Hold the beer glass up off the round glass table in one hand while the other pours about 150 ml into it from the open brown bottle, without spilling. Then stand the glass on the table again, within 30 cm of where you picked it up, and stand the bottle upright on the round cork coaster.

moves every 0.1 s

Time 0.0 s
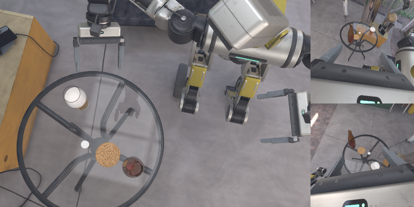C578 R461752329493566425404476488110e466771418 L573746292416554498497498600110e659775278

hold
R500502500 L500502500
R500507500e500508500 L500508500e500507500
R500515500e499515499 L500515500e499516499
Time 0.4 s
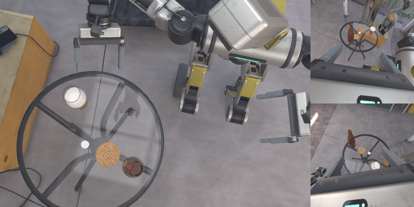C578 R461755329493566425404476488110e466772419 L573749292416554498497498600110e659776278

R500521500e500522500 L500521500e500521500
R500526500e502524502 L500525500e502525501
R500527500e503525503 L500527500e502526501
R500525500e501523502 L500525500e500525500
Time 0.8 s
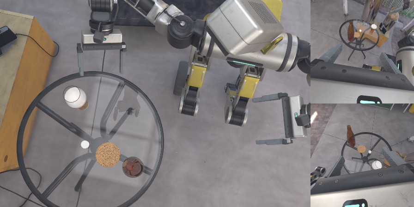C578 R461766329493565425404476488110e467782419 L573759292416554498497498600110e659786278

R500522500e500521500 L500522500e500522500
R500520500e500520500 L500520500e500520500
R500521500e500521500 L500520500e500520500
R500520500e500520500 L500519500e500519500
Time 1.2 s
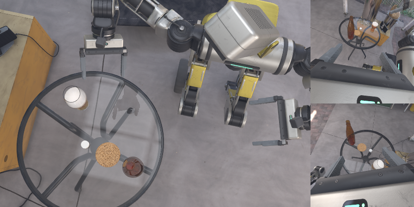C578 R461775329493566425404476488110e467791420 L573768292416554498497498600110e659796278

R500517500e499518499 L500517500e500517500
R500516500e500517499 L500517500e500517500
R500517500e499519498 L500517500e499518499
R500514500e497518496 L500514500e497515499
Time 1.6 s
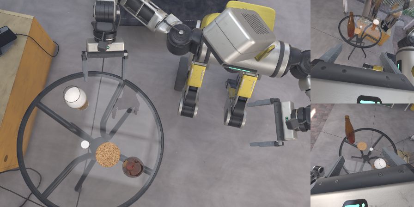C578 R461782329493566425404476488110e466799419 L573776292416554498497498600110e659803278

R500507500 L500507500
hold
hold
hold
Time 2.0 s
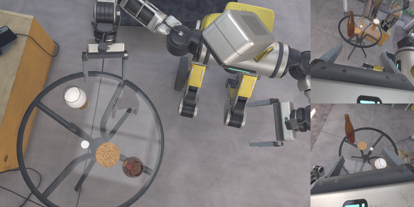C578 R461783329493566425404476488110e466801418 L573777292416554498497498600110e659805278

hold
R495503501499500500500 L494505497500500501500
R489506503498499499500 L487511494500499502500
R480512505496499498500 L477520489500499504500
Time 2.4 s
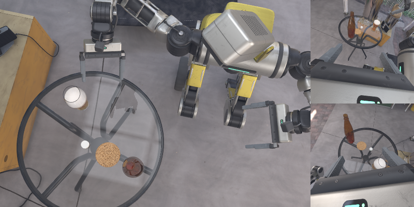C578 R458785330494564423404476487110e467802420 L569780290415552497496498600110e658807277

R473517507494498497500 L468527485499499506500
R469520508493498496500 L462533482499498507500
R468522509493498496500 L460534482499498508500
R469524509493498496500 L460535482499498508500
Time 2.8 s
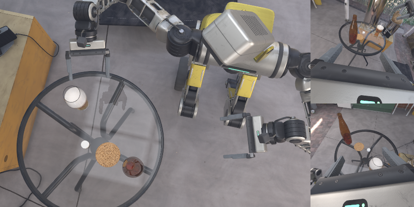C578 R445794334500556417403481487110e472810425 L553793282410543495494499600110e653820278

R471526509493498496500 L460535482499498507500
R473528510493497496500e507522502 L461535483499497507500
R475529510493497495500e505522499 L461535484499497508500
R476531510493497495500 L460536484499498508500
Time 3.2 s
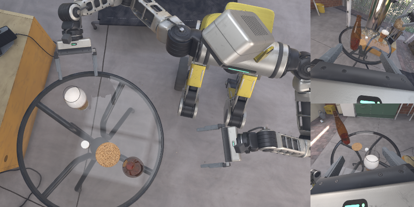C578 R433806338508546412402486484110e475819425 L536808276406533492491499600110e645834281

R478532510493497495500 L460536485499498508500
R481533511493497494500 L461537486499497508500
R483534511493497494500 L461537486499497508500
R485535511494497494500 L461537487499498508500
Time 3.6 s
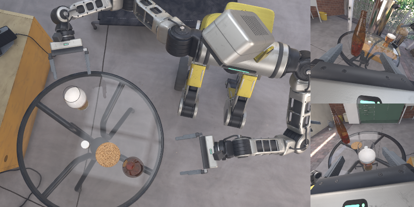C578 R425820343515535408402492481110e477826424 L519824270403522488488499599110e635847287

R487536511494496494500e500517492 L461537488498498508500
R489535510494496494500e498517490 L463537489498497508500
R491533509495497495500e498514491 L465534490499497507500
R495525507497498496500 L474525492499498505500
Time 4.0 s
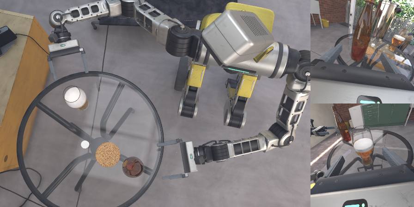C578 R421834347523526406403498476110e476833421 L504839266402511485485500599110e625854293

R498516505498498497500 L484516495499499503500
R499507502 L493508497500499502500
hold
R500501500
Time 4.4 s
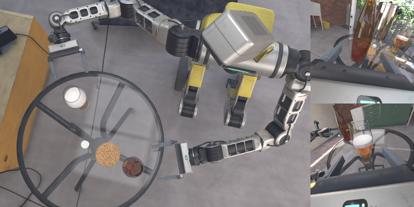C578 R421837348525524406403500475110e476834419 L501842265402508484484500599110e622855294

L500500499
hold
hold
R500500495500500500493 L495500499500500500486
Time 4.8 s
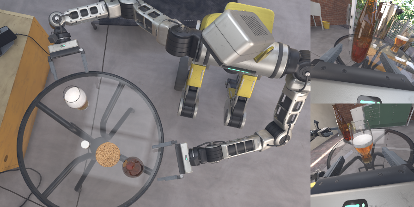C578 R421837348524524406403500475110e476834419 L501842265402509484484500599110e622855294

R501500488 L489501498
R503502479 L480501497
R506505473 L473502495
R507507470 L470502495
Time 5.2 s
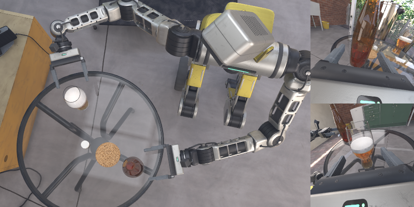C578 R422839338525524406403500475103e475835418 L491842263402509484484500599096e615852293

R507507471 L471502495
R507506473e498506493 L472502495
R507506474e498506493 L474502495
R506506477e498504494 L477502496
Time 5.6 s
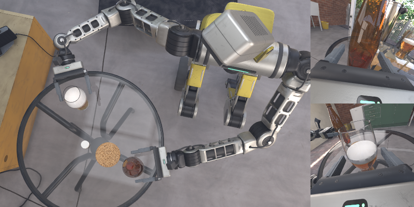C578 R425842326525524406403500475103e473837415 L479843261402509484484500599096e603845292

R505505480e498503495 L480502496
R504504486 L485501496
R503503492 L491501497
R501501497 L496500499
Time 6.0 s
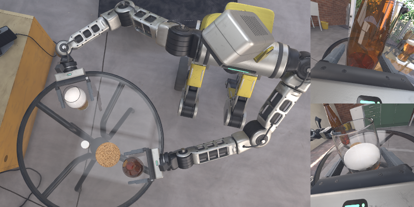C578 R427843321525524406403500475103e472838413 L474844260402509484484500599096e597840292

R500500499
hold
hold
R500500500500500500494 L500500500499500500494
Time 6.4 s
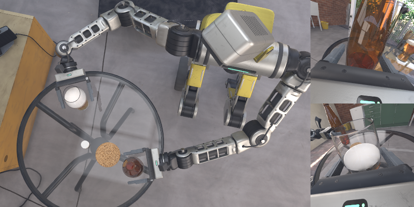C578 R427843321525524406403500475102e472838413 L474844260402509484484500599096e596839292

hold
R500500500500500500494 L500500500500500500494
hold
R500500500500500500494 L500500500500500500494
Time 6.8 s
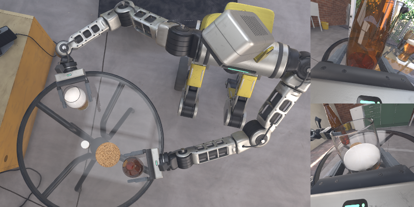C578 R427843321525524406403500475085e472838413 L474844260402509484484500599079e596840292

hold
R500500500500500500494 L500500500500500500494
hold
R500500500500500500494 L500500500500500500494
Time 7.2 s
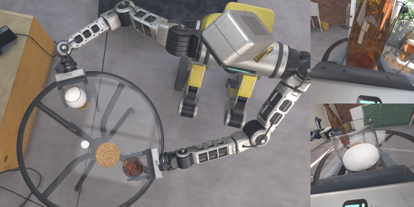C578 R426843321524524406403500475081e472838413 L474844260402508484484501599073e596840292

hold
hold
L500500500500500499494
L500500500500500499494
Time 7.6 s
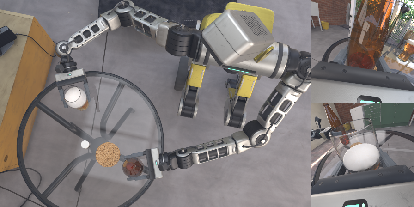C578 R426843321525524406403500475081e472838413 L474844260402509484484501599070e596839292

L500500500500500500504
hold
L500500500500500500504
R500498500 L500498500
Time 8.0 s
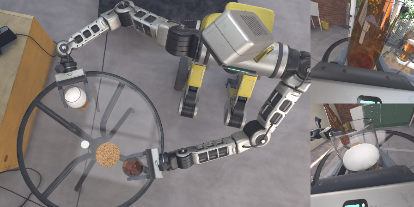C578 R426843321525524406403500475081e472838413 L474844260402509484484501599068e596839292

R500495500 L500494500e502493495
R500486500 L500483500e502488492
R500473500 L500469500e502487492
R509469498500499500500 L502464499496500500500
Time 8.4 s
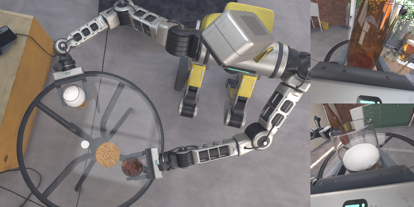C578 R427836321525524406403500475081e471836413 L474835260402510484484501599068e597835289

R523473493500496500500 L503467496489501499500
R535481489500494500500 L504472495485501498500
R541487487499493500500e505503504 L504478495483502498500
R544492488499492500500e506505503 L504482495483502498500
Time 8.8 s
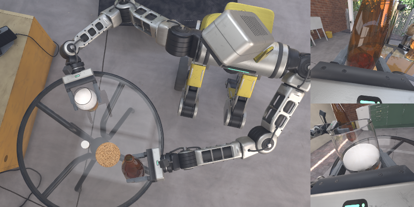C578 R442829316533524409406500466081e472835416 L475825258402509484486523596068e598829286

R545494489499492500500e505503503 L505485494482501497500
R545496491500491500500e504501503 L504485497482501497500
R544497493500491500500e504502503 L503486499483501497500
R543497495500492500500e504501503 L502487502483502497500
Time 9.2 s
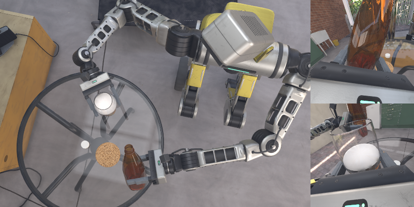C578 R461828312544524413411500455081e474836417 L476819257402509483489548587068e600823282

R542497496500492500500e503501503 L502488504482502497500
R540497497500492500500e502501502 L501487506482501497500
R537498499500492500500 L501489508483501497500
R531499500500494500500 L500488510483502497500
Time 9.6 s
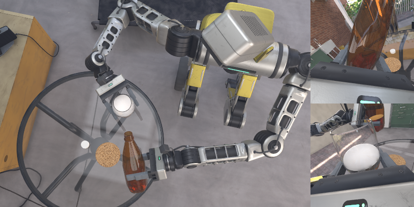C578 R477827310553524419417500445081e475836418 L477815259402509483494569572068e601821281

R521499500500496500500 L500488509482502497500
R511499500 L499489511482501497500
L499491512482501497500
L499489514483502497500
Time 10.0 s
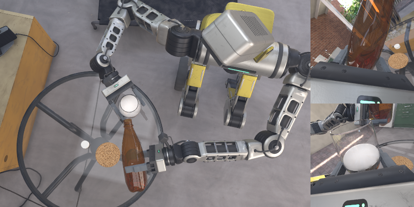C578 R482827310555525420418500443081e476835419 L476810264402509483499586552069e601819281

L499489514483502497500
L499490514483501497500
L498491515483501497500
L498492512486501498500
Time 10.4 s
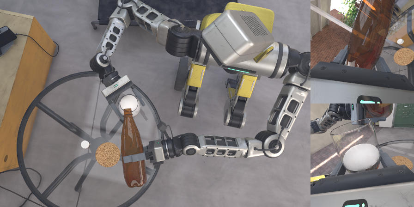C578 R482827310555525420418500443081e476835419 L476806270402509482503595530069e601817281

L499494509490501499500
L500497505494501499500
hold
hold
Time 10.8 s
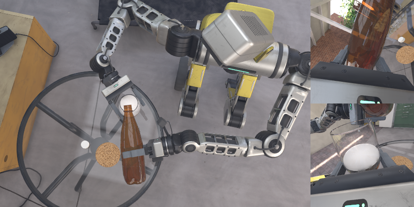C578 R481827310555525420418500443081e476835419 L475806272402509483505597523069e600815280

L501499500
hold
L501498500498500500500
L502497499495500499500
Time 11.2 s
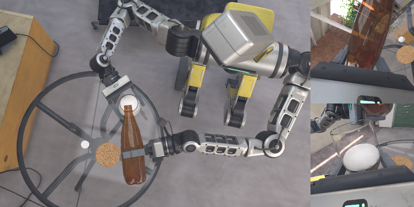C578 R481827310555525420418500443081e476835419 L476805272402509482505598521069e600815280

L502496499492500499500
L501494501491500499500
L500493502491501499500
L500492501493501499500
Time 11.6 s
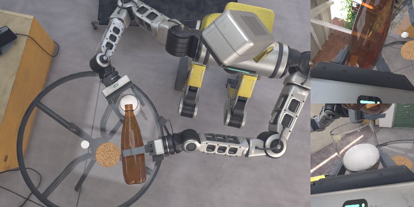C578 R482827310555525420418500443081e476835419 L476803272402508482507599509069e601813280

L501493500495500499500
L500493500496500499500
L500494500497500499500
L500494500497500499500
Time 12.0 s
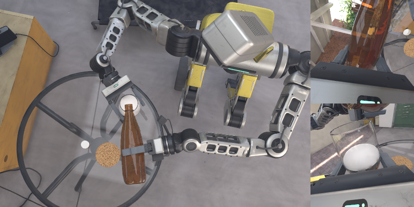C578 R481827310555525420418500443081e476835419 L476801272402509482508600504069e601809279

L500494501497501500500
L500495501497501500500
L500496500497500500500
L500497500
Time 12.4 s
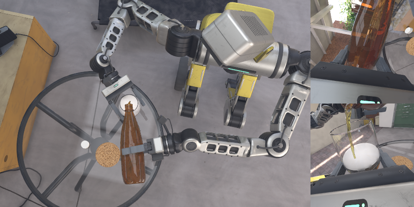C578 R482827310555525420418500443081e476835419 L476799272402508482509600499069e601807279

L500497501499500500500
hold
hold
L501498500499500500500
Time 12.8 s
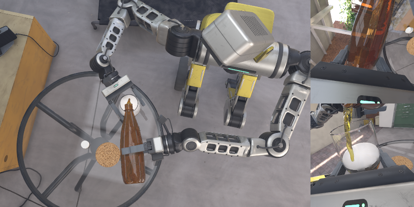C578 R482827310555525420418500443081e476835419 L476799272402508482509600499069e601807279

hold
hold
hold
L500499500
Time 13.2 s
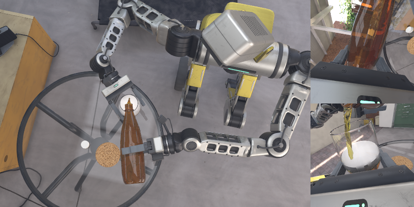C578 R482827310555525420418500443081e476835419 L476799272402508482509600498069e601806279

hold
hold
hold
hold
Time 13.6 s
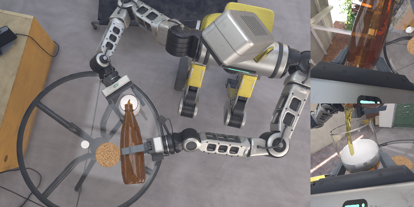C578 R482827310555525420418500443081e476835419 L476799272402508482509600498069e601806279

hold
hold
L500498501499500499500
L499496501498501499500
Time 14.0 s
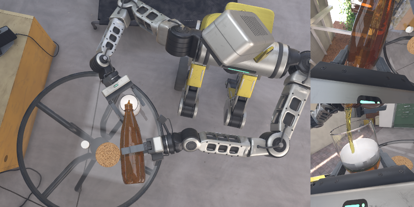C578 R482827310555525420418500443081e476835419 L476798272402509482510599497069e601806279

L499496501498501499500
hold
L501499500499500500500
L501498500
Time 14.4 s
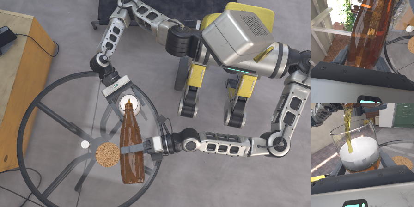C578 R482827310555525420418500443081e476835419 L475798272402509483510599495069e601804279

hold
hold
L500499500499500500500
L500498500
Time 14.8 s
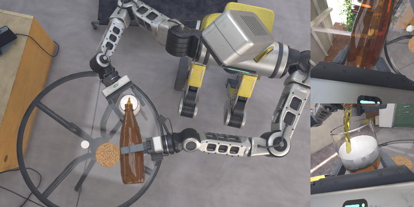C578 R482827310555525420418500443081e476835419 L475798272402509483510599494068e601803279

hold
hold
hold
L500498501499500500500
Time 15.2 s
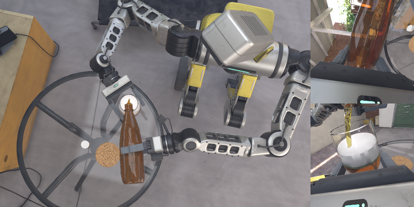C578 R482827310555525420418500443081e476835419 L475797272402509483510599494068e601803279

hold
hold
L501499500
hold
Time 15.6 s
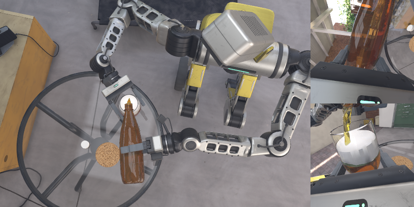C578 R482827310555525420418500443081e476835419 L475797272402509482510599493068e601803279

hold
hold
hold
hold
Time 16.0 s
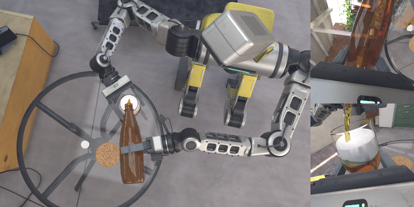C578 R482827310555525420418500443081e476835419 L475797272402509482510599493068e601803279

hold
hold
hold
hold
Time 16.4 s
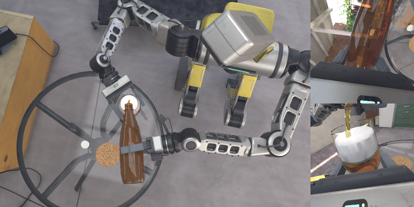C578 R482827310555525420418500443081e476835419 L475797272402509482510599493068e601803279

L501501500502500500500
L501505500505499501500
L502509500510499502500
L502513501514499503500e500520501
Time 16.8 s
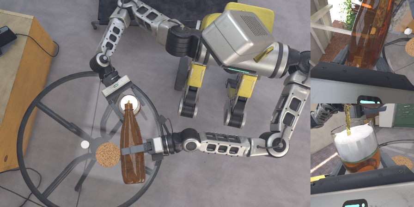C578 R482827310555525420418500443081e476835419 L476800272402509482508600504068e601806279

Re500502499 L503514502516498503500e501522502
L502515503517498503500e501525503
L501515503517499503500e500524504
L501513505517499504500e499523505
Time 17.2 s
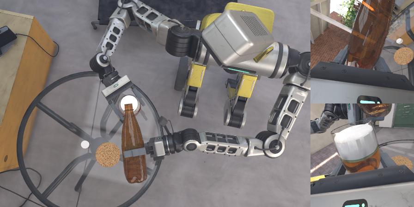C578 R481827310555525420418500443081e476836418 L476807273402509482504595530068e601816280

R497499501 L500512506517500503500e499519505
R490499501500501500500 L499511505517501503500e498516505
R480499502499503500500 L499510504517501503500e499514505
R472500502499505500500 L499509504517501503500
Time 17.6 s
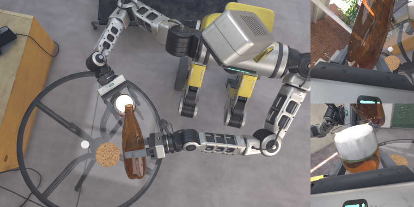C578 R476828311553524419416500445081e476836418 L476811275401509486500584554068e600824283

R466501503500507500500 L499509505516501502500
R463501504500507500500e498501498 L499508504516501502500
R461501504499507500500e497502496 L499509505517502502500
R460501504499507500500e496501496 L498510505517502502500
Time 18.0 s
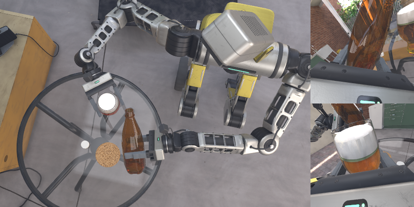C578 R459829312545523414411500454081e475836417 L475816277401510491500568573068e600828284

R460501506499508500500e496500496 L498511504517501502500
R460500507499508500500e497500496 L499511504517501502500
R460500508499508499500e497500496 L499511505517502501500
R461500509498508499500 L499511505517502501500
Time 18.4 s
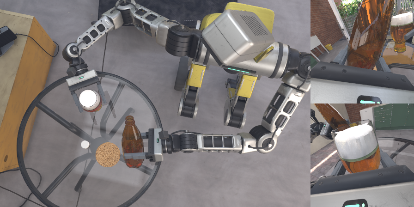C578 R442829316534521409406500465081e473836415 L475821279401510495500547588068e600832286

R463501510498508499500 L498513504517502501500
R466503510498508500500 L498513504517502501500
R472507509498507500500 L499513505517502500500
R480512507498505499500 L499513505516501500500
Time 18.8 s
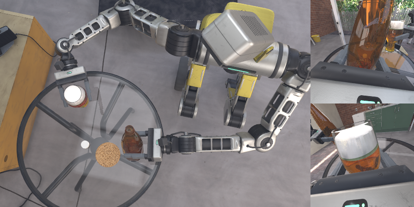C578 R428832320525518405403500475081e472836414 L474827281400510501503522597068e599835288

R490515504 L499513504516501500500
R497515501500501500500e503508497 L499511504515502500500
R500511500 L499509503512501500500
R501506500 L500506501507500500500
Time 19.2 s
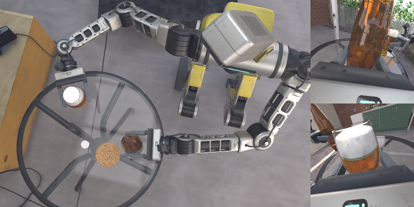C578 R427838320523518404403500476081e473839413 L473832282401509504504502600068e599837289

L500502501503500500500
hold
hold
hold
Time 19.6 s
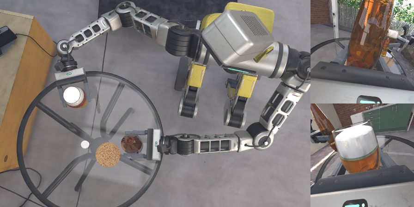C578 R427839320523518404403500476081e473839413 L473832282401509504504501600068e599838290

hold
hold
hold
hold
